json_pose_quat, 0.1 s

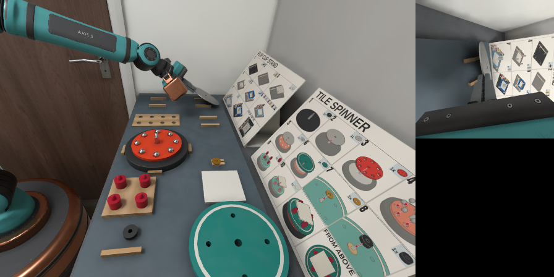R 869 -22 92, 80 -15 -58, 57 -11 81, 3. Base. Camera 526 -763 422, 42 69 -59, 88 -46 7
{"arm": {"position": [0.869, -0.022, 0.092], "rotation": [0.351, 0.684, 0.569, 0.291], "gripper": 0.003}, "base": [0.000, 0.000, 0.000]}

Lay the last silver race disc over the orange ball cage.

{"arm": {"position": [0.891, -0.026, 0.119], "rotation": [0.281, 0.715, 0.597, 0.229], "gripper": 0.000}}
